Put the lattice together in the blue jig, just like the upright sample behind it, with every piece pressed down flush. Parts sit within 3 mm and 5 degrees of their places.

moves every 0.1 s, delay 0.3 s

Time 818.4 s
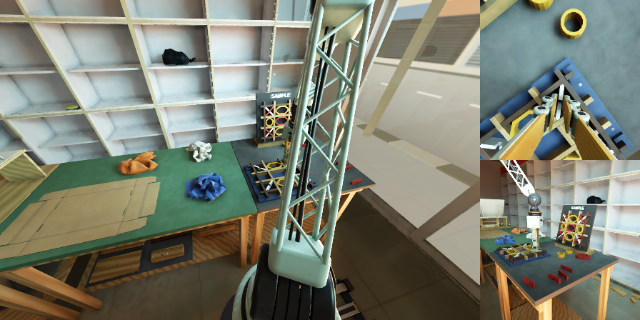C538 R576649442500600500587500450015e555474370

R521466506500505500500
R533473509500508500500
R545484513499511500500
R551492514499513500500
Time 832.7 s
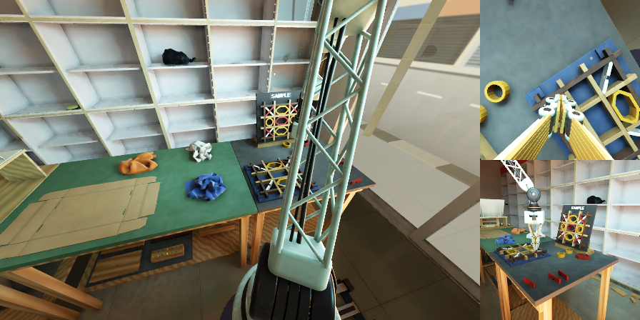C538 R586642438500600501459501409012e559470363

R552500479500485499500
R551501480500485498500
R551500480499485498500
R551500481499485498500
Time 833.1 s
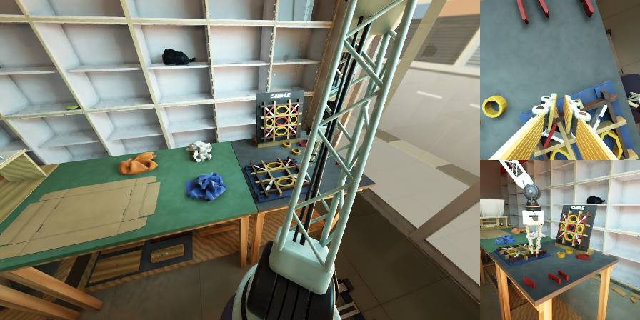C538 R607642430498600500480500402018e571470359

R552500481499485498500
R552500480500485498500
R552501481500485498500
R551500480499485498500
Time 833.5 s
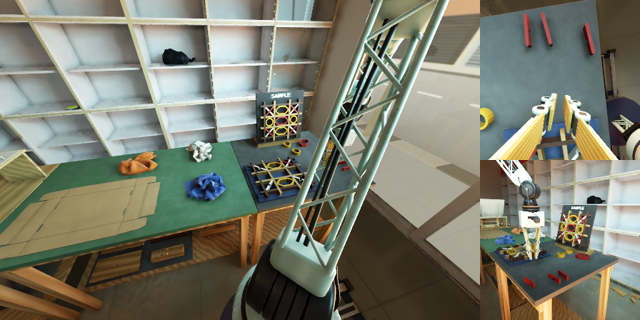C538 R631642421499600500505501400018e583472355

R550501481499486498500
R548503482499487498500
R541506485500488498500
R532510488499490498500
